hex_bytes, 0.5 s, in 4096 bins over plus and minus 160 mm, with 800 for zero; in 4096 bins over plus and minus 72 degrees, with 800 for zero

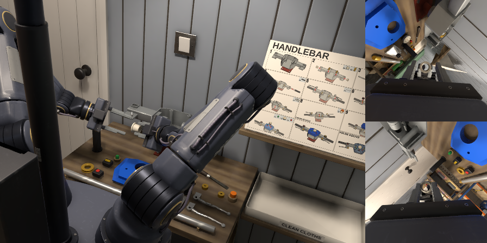R -92 642 1031, -64 32 70, -26 77 -59, 27. L -148 645 1061, 95 32 0, 26 -76 59, 50. Base. Camera 850, 4 50 86, 100 -9 0

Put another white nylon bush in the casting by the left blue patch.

8037FF7FD800800800FFF7447F99208008008008C8800800800
